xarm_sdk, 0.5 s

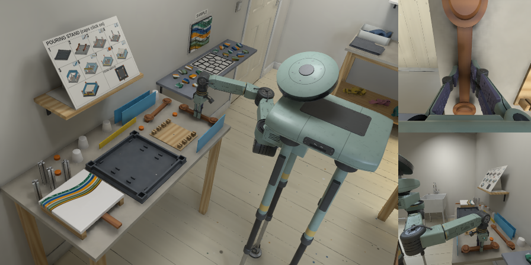R 731 -216 851, 0 0 -100, -2 100 0, 23. Base. Camera -93 1327 2085, 36 -70 -62, -84 -54 11
arm.set_servo_cartesian([730.6, -216.0, 850.6, 179.9, 0.0, -179.1])
arm.set_gripper_position(165)
base.move(0.0, 0.0, 0.0)

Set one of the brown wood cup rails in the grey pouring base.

arm.set_servo_cartesian([734.3, -144.0, 885.9, 179.9, 0.0, -179.1])
arm.set_gripper_position(106)
